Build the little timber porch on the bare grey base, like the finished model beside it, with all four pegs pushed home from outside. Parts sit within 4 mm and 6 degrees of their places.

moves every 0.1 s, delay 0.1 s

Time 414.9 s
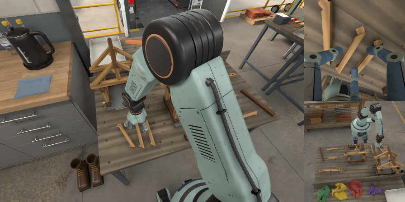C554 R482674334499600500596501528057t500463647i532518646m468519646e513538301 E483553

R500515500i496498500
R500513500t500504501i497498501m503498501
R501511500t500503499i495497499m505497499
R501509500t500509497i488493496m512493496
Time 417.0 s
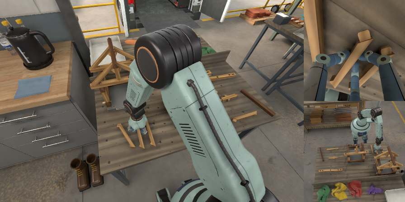C554 R483685334500600500596500528016t500481646i510509643m489509643e509545305 E483553

R500486500500499500500t500514494i497490497
R502485499500499499500i498490497m502490497
R503487498499499498500
R500488493499497495500
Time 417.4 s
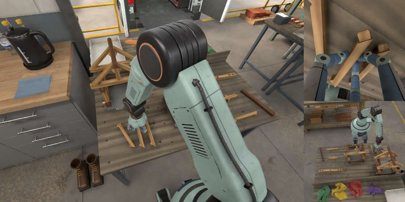C554 R483680334501600500596499529015t500480646i510509643m490509643e511541302 E483553

R495489486498494492500i499489497m501490497
R488488481498492488500
R482487479499491485500t500515493i500489498m500490498
R481485481500491482500
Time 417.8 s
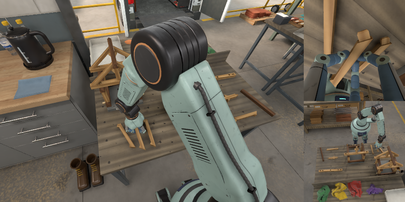C554 R480674327515599499591487538015t500480647i510508643m490508643e505540296 E483553

R484482487502490481500i500489498m499489498
R491479498504490480500
R498476508506490478500i501489498m499489498
R505472517510489475500
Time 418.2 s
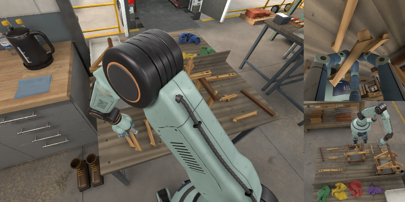C554 R476665324543590507577459550015t500480647i510508644m489508644e495543291 E483553

R509471523514488474500
R510469527517488475500
R510469529519489476500
R510469530522489478500t500517492
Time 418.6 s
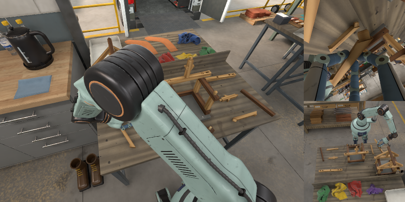C554 R480651335569564534547425547015t500479647i510508644m489507644e489548288 E483553

R510468532524488480500
R512468533525488482500
R514470534524489485500
R516475531519491489500
